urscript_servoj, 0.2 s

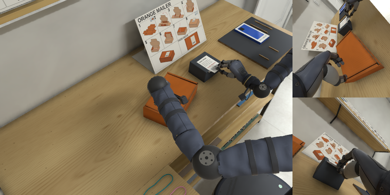R joints 13 50 -71 113 -67 -89 110, 463 -277 935, 79 -31 -53, 49 -19 85, 0, tips 15 39 124, 23 51 125, 7 52 126, -10 40 64, -21 39 57. L joints 66 27 -70 73 87 -58 -56, 633 66 983, 24 2 -97, -6 100 0, 34, tips 15 -22 124, 24 -71 125, 6 -71 125, -10 -40 66, -21 -40 59. Torso joints 789. Base. Camera 348 742 1855, 29 -58 -76, -89 -45 0
servoj([0.2213, 0.8806, -1.2339, 1.9763, -1.1655, -1.5509, 1.9235]) # right
rq_move(255) # right
set_thumb([0.015, 0.039, 0.124]) # right
set_index([0.023, 0.051, 0.125]) # right
set_middle([0.007, 0.052, 0.126]) # right
set_ring([-0.010, 0.040, 0.064]) # right
set_little([-0.021, 0.039, 0.057]) # right
servoj([1.1559, 0.4732, -1.2155, 1.2663, 1.5260, -1.0052, -0.9703]) # left
rq_move(165) # left
set_thumb([0.015, -0.022, 0.124]) # left
set_index([0.024, -0.071, 0.125]) # left
set_middle([0.006, -0.071, 0.125]) # left
set_ring([-0.010, -0.040, 0.066]) # left
set_little([-0.021, -0.040, 0.059]) # left
set_torso([0.789])
set_base([0.000, 0.000, 0.0000])

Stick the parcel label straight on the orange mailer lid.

servoj([0.2237, 0.9009, -1.2215, 2.0296, -1.1491, -1.5543, 1.8873]) # right
set_thumb([0.017, 0.057, 0.116]) # right
set_index([0.021, 0.042, 0.121]) # right
set_middle([0.006, 0.040, 0.119]) # right
set_ring([-0.010, 0.040, 0.061]) # right
set_little([-0.020, 0.039, 0.054]) # right
servoj([1.1557, 0.4770, -1.2154, 1.2730, 1.5250, -1.0047, -0.9672]) # left
set_base([0.000, 0.000, -0.0001])
